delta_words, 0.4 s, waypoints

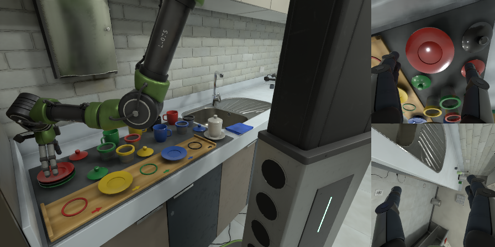R 509 228 1045, 17 52 84, 11 -85 51, 126, tips 0 -75 146, 12 74 147, -12 74 147. L -490 390 574, 1 100 0, -41 0 91, 126, tips 0 75 146, 12 -74 147, -12 -74 147. Base. Camera 482, 0 39 92, 100 1 0

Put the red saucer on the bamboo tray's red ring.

R right 1 tipaway 0i500500500m500500500 L left 2 down 9 near 9 tipaway 0t500500500i500500500m500500500 B500500500
